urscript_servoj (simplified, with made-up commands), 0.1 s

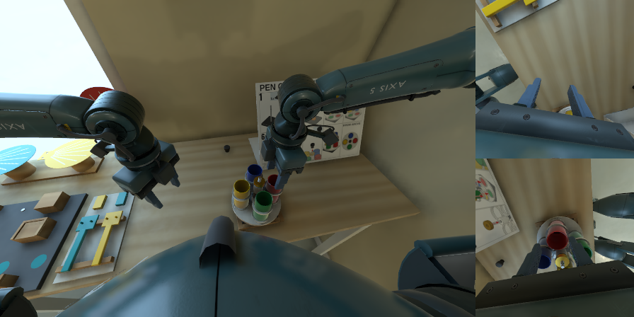R joints 119 38 -116 125 -76 71 -15, 351 -126 139, 2 1 -100, -100 -9 -2, 54. L joints 110 47 -106 132 -81 79 -36, 325 148 134, 1 -1 -100, 88 -48 1, 54. Torso joints 324. Base. Head -5 47. Camera 108 -7 471, 68 -6 -73, -9 -100 0
right: servoj([2.0784, 0.6645, -2.0196, 2.1867, -1.3199, 1.2470, -0.2670])
right: rq_move(129)
left: servoj([1.9170, 0.8121, -1.8531, 2.2975, -1.4145, 1.3866, -0.6350])
left: rq_move(130)
set_torso([0.324])
set_base([0.000, 0.000, 0.0000])
set_head([-0.0860, 0.8199])

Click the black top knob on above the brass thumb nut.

right: servoj([2.0714, 0.5965, -1.9715, 2.0400, -1.2538, 1.2950, -0.3431])
right: rq_move(141)
left: servoj([1.9165, 0.8123, -1.8533, 2.2965, -1.4145, 1.3866, -0.6362])
set_head([-0.0843, 0.8194])
